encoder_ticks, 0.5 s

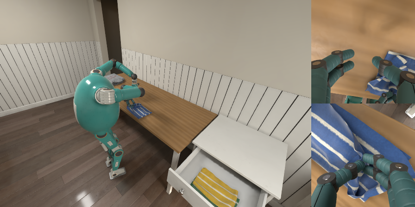R joints 89 3 -87 92 68 -99 -25, 320 84 842, 25 -28 -93, -64 67 -38, 0, tips 0 -5 143, 12 6 145, -12 6 145. L joints 93 70 -98 110 -87 65 -8, 423 247 895, 0 -1 -100, 42 -91 1, 31, tips 0 24 146, 12 -23 147, -12 -23 147. Torso joints 487. Base. Camera -115 -1119 1666, 45 72 -52, 86 -50 5
3055,2083,1054,3094,2825,926,1761,0,0,-5,143,12,6,145,-12,6,145,3104,2840,931,3298,1064,2791,1959,31,0,24,146,12,-23,147,-12,-23,147,487,0,0,2048

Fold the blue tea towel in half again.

3055,2076,1050,3090,2822,922,1769,0,0,1,140,12,-1,142,-12,0,143,3104,2840,931,3298,1064,2791,1959,30,0,25,146,12,-23,147,-12,-24,147,487,0,0,2048
